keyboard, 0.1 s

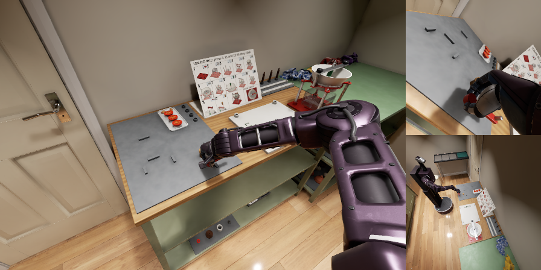R 22 526 450, 9 99 5, -48 0 88, 16, tips 13 24 104, 20 51 105, 5 53 106, -8 33 50, -18 33 45. Base. Head -14 41. Camera 595, 0 66 75, 100 0 0

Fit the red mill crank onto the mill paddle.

> d22 r11 w1 x15 thumb 0 3 -2 index 0 -1 -1 middle 0 -1 -1 ring 1 1 -1
